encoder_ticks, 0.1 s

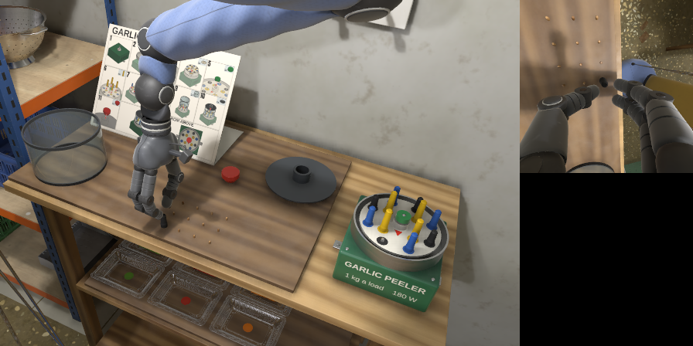R joints 82 19 -122 116 -69 -13 -9, 479 -66 75, -13 -13 -98, -96 -24 16, 22, tips 0 -23 177, 15 21 178, -15 21 178. Torso joints 919. Camera 114 -702 752, 57 53 -63, 72 -69 7
2979,2262,662,3363,1267,1897,1945,22,0,-23,177,15,21,178,-15,21,178,919

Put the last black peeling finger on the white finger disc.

2976,2262,661,3360,1269,1895,1942,22,0,-23,177,15,22,179,-15,21,178,919
